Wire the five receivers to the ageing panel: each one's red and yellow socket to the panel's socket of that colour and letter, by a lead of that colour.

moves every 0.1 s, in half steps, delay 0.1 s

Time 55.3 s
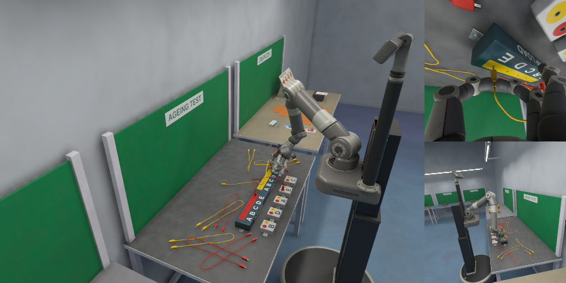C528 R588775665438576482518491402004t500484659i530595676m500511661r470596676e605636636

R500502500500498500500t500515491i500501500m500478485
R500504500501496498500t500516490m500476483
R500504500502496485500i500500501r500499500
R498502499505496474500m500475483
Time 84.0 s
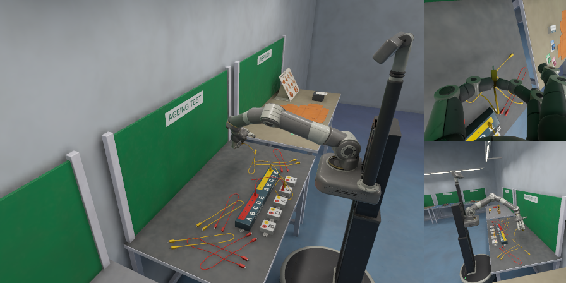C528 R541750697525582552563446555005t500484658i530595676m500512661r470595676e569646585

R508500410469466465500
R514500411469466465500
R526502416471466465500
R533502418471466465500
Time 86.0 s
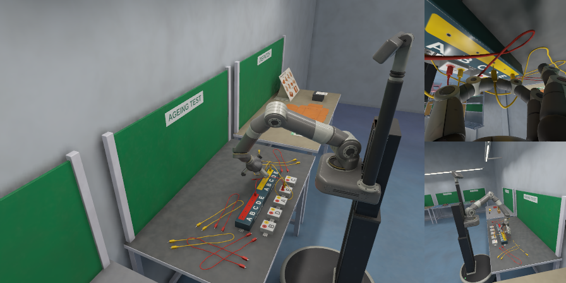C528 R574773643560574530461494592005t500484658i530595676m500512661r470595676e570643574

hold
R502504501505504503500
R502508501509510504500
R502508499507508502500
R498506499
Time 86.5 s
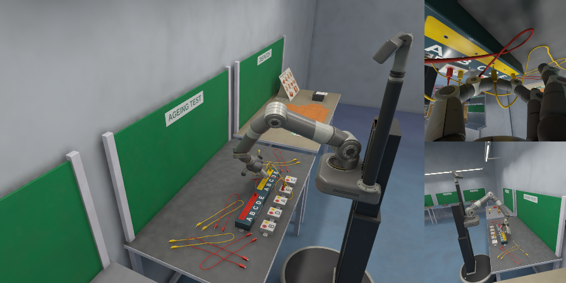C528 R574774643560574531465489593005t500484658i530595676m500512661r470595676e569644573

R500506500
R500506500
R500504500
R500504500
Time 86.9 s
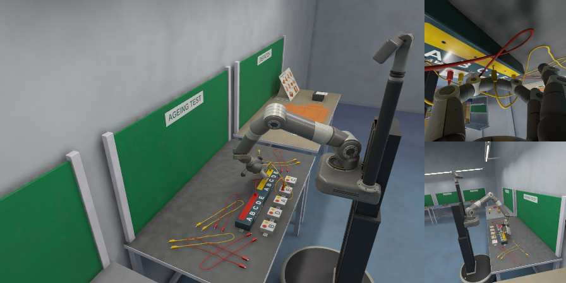C528 R574775643560574531466489593005t500484658i530595676m500512661r470595676e568645573

hold
hold
hold
hold
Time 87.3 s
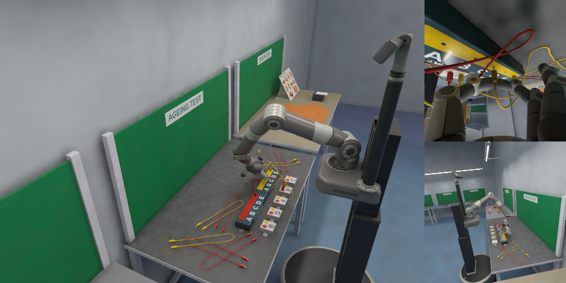C528 R574775643560574531466489593004t500484658i530595676m500512661r470595676e568645573

R500502500499496498500t500514492m500479487r500501500
R501504502498494499500t500515491m500477485
R502502501495496510500t500515490m500476484r500499500
R502500501492498521500t500515490r500499500
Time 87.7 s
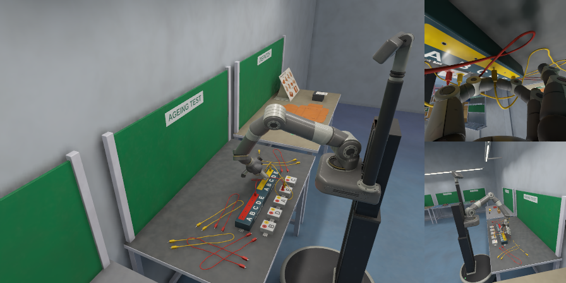C528 R574776643557576531463490592004t500485659i530595676m500512661r470595676e569644574

R502498501489498526500
R502498501489498526500
R502500501491496526500
R502500501491498527500
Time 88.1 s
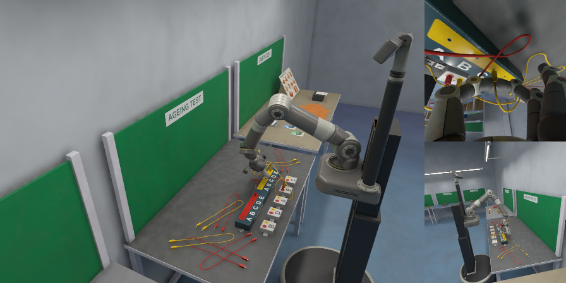C528 R574776643541587526463490592004t500485658i530595676m500512661r470595676e576633580

R502500501489498528500
R502500501488498524500
R502504501494498514500
R500508500
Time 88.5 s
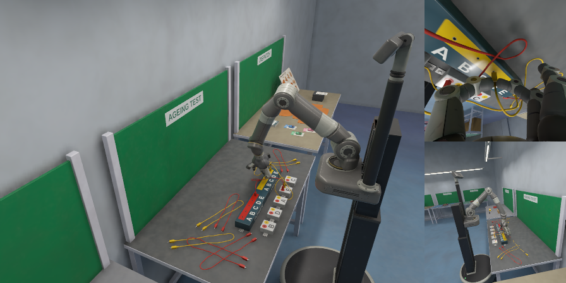C528 R574776643526595520463490592004t500485658i530595676m500512661r470595676e583625588

R500512500
R501514502
R502516501
R502516501
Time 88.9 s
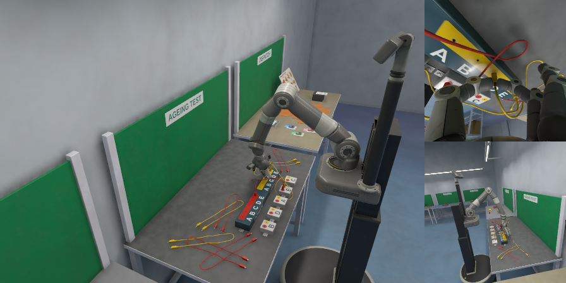C528 R574778643525595520463490592004t500485658i530595676m500512661r470595676e582626589

R502516501
R502520501
hold
R501520502
hold
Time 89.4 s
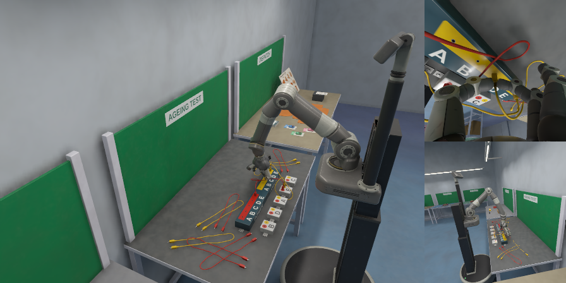C528 R574778643525595520463490592005t500485657i530595676m500513660r470595676e582626589

hold
R501512502500500500500
R501508502t500515492m500475486
R501504502t500510494i500507496m500482490r500508496
R501502502499500498500t500501498i500519489m500496496r500517491
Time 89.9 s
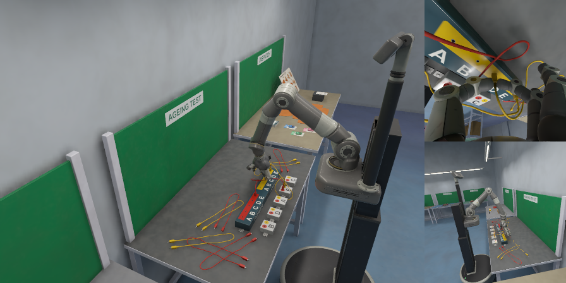C528 R574778643525595520463490592005t500485658i530596676m500512660r470596676e582626589

R502500501t500495500i500521488m500506499r500522487
R500494500t500493501i500517489m500508500r500520487
R498480499t500493501i500514489m500509501r500515488
R494464493t500496500m500504501r500509492
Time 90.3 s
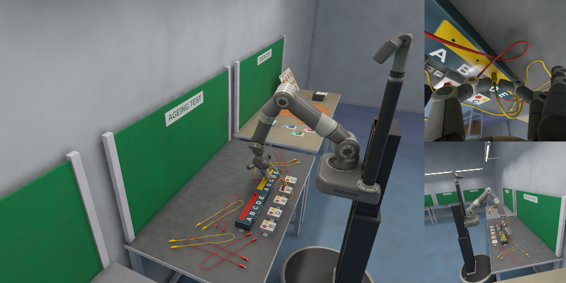C528 R574776643525595520463490592016t500479658i530618663m500519660r470620661e583625588

R496442485t500499500
R497422474r500503498
R502406458
R509406452
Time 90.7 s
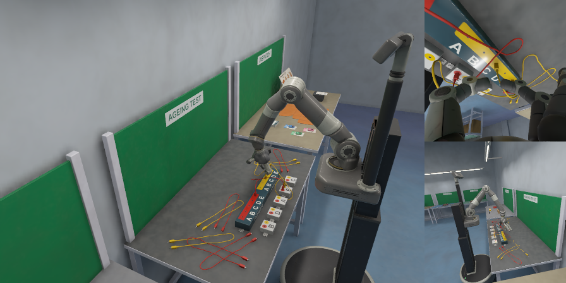C528 R574760637525595520463490592018t500478658i530624657m500520660r470625656e593613581

R510436476502506501500
R505472511506512505500
R501488541509520510500
R503484562515528516500
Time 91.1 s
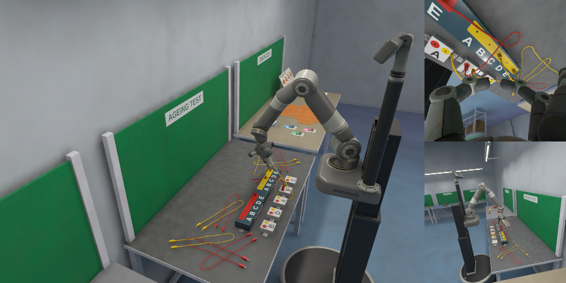C528 R575751638522595522472484595018t500478658i530624657m500520660r470625657e600607578

R506484579521538521500
R508490593524544526500
R506498600525546528500
R508500600525546530500
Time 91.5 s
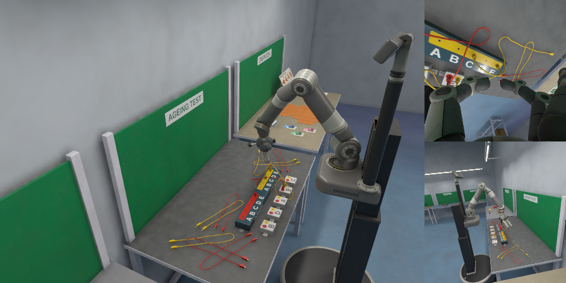C528 R576748657513594532507467594018t500478658i530624657m500520660r470625657e599608580

R508500600527548530500
R506500600527548530500
R504502601527546530500
R506502600529546527500
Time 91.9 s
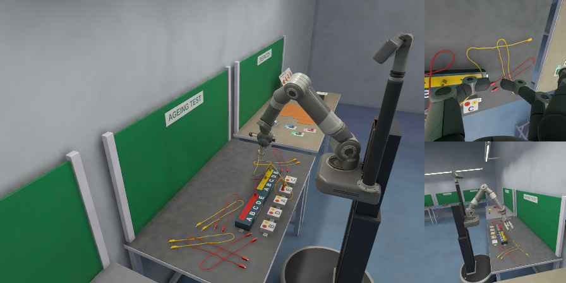C528 R577748680507589546548457577018t500478658i530624657m500520660r470625657e592614584

R503502599529546527500
R503502599527548530500
R503504599527548530500
R504508601529546529500
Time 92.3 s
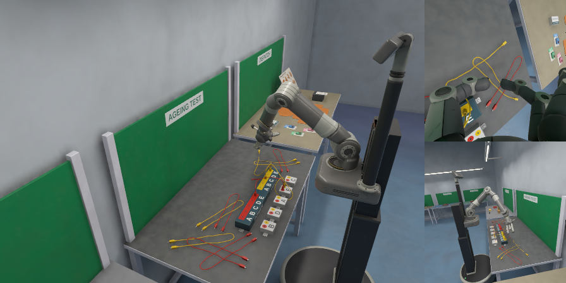C528 R578749702509580560580458544018t500478658i530624657m500520660r470625657e581627588

R502524599529546529500
R503540597527546528500
R503560591524542526500e450628535
R501578583524538524500e461632538
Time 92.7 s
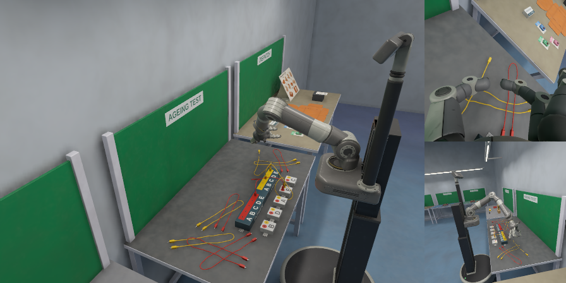C528 R579756723516570570596472507018t500478658i530624657m500520660r470625657e570651595

R501592568520532519500e469642536
R502602551515524515500
R502596529511514509500
R501582512506506505500
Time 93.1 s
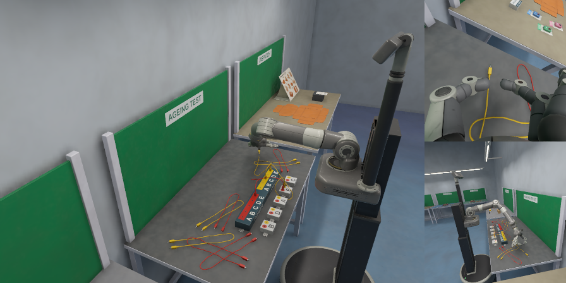C528 R579776736522564573598484485018t500478658i530624657m500520660r470625657e565679601

R499558502
R500536500
R499518498
hold
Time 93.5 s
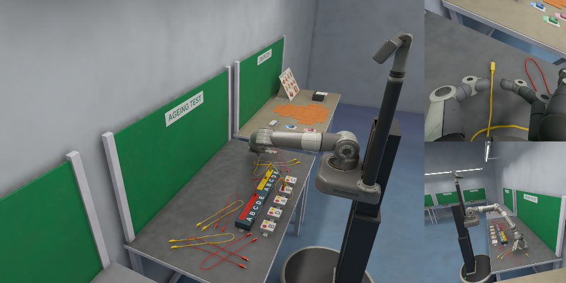C528 R579785736522564574598485484018t500478658i530624657m500520660r470625657e565688602

hold
hold
R502500508
R504502515
R506508527501498502500
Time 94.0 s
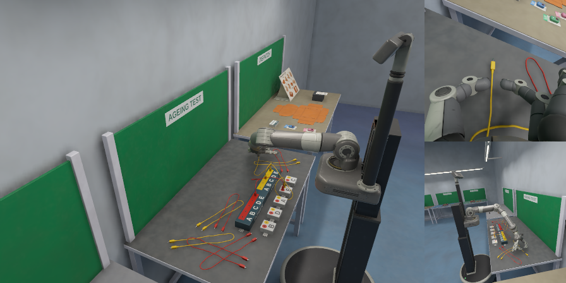C528 R579785737522564574598485484018t500478658i530624657m500520660r470625657e565688603

R504512536
R504518536
R505522532500498500500
R504524522
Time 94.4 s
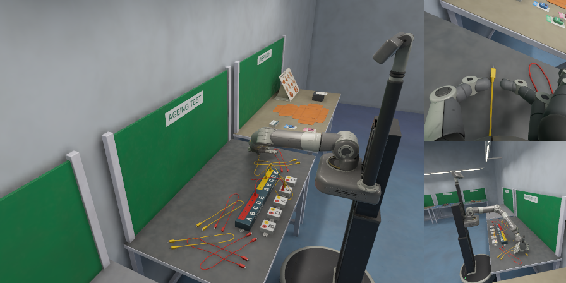C528 R580789744521564574598485485018t500478658i530624657m500520660r470625657e568692610

R502522514
R502516506
R501510502
hold
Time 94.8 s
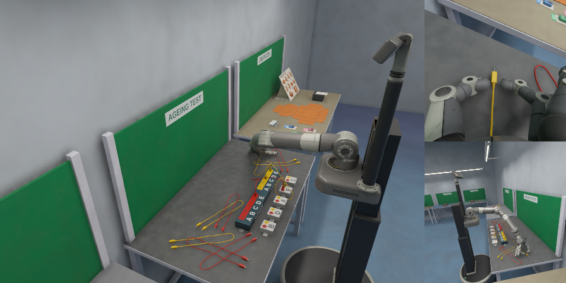C528 R580793747520564574598485486018t500478658i530624657m500520660r470625657e570696612

hold
Rt500504500m500496500
Rt500505500m500495500
hold
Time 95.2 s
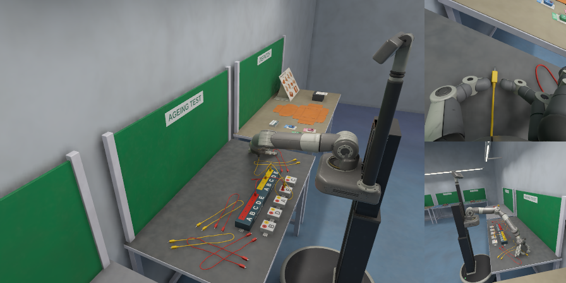C528 R580793747520564574598485486013t500481658i530624657m500517660r470625657e570696612

Rt500504500m500495500
Rt500503500m500495500
Rt500503500m500495500
Rt500499500m500499500
